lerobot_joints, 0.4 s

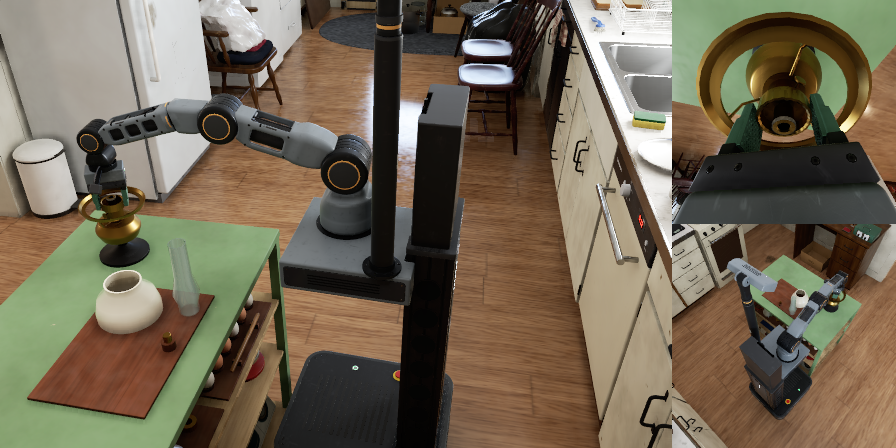R joints -6 64 43 0 73 65, 687 65 170, 0 0 -100, 86 51 0, 59. Torso joints 552. Base. Camera -249 1284 1017, 21 -81 -55, -97 -24 -2
{"j1.pos": -5.9, "j2.pos": 64.2, "j3.pos": 42.5, "j4.pos": -0.1, "j5.pos": 73.1, "j6.pos": 65.3, "grip.pos": 63, "t1.pos": 552.1, "forward.pos": 0.0, "left.pos": 0.0, "turn_left.pos": 0.0}

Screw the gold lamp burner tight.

{"j1.pos": -5.9, "j2.pos": 65.2, "j3.pos": 41.6, "j4.pos": -0.1, "j5.pos": 73.7, "j6.pos": 77.3, "grip.pos": 53, "t1.pos": 551.9, "forward.pos": 0.0, "left.pos": 0.0, "turn_left.pos": 0.0}
